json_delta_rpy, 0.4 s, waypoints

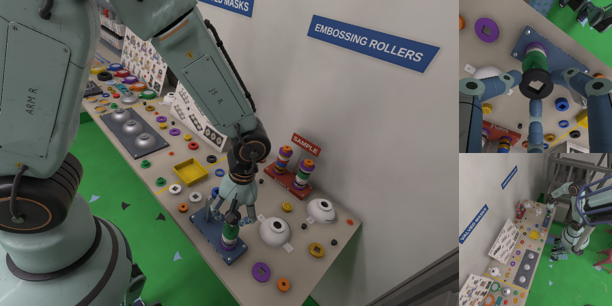R 312 -187 168, 1 -1 -100, -6 100 -1, 39, tips 0 -27 146, 25 15 146, -23 13 146. Base. Camera 24 -400 678, 57 51 -65, 73 -67 11

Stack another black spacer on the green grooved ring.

{"arm": {"position": {"x": 0.8, "y": -1.2, "z": -7.1}, "rotation": {"roll": 0.0, "pitch": 0.1, "yaw": -0.5}, "grip": 0.17, "thumb": {"thumb_x": 0.0, "thumb_y": 8.4, "thumb_z": -2.6}, "index": {"index_x": -10.1, "index_y": -5.4, "index_z": -3.3}, "middle": {"middle_x": 10.3, "middle_y": -6.4, "middle_z": -4.4}}}
